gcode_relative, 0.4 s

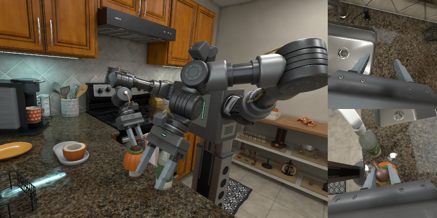R 473 34 167, -14 54 -83, 97 24 0, 31. L 590 314 211, 53 5 -85, 9 -100 0, 70. Base. Camera 810 639 480, -59 -77 -23, -80 59 8

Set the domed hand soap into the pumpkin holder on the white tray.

T1 G91 G1 X8.2 Y-10.7 Z37.2 A-0.1 B-0.1 C-6.4 S21.4
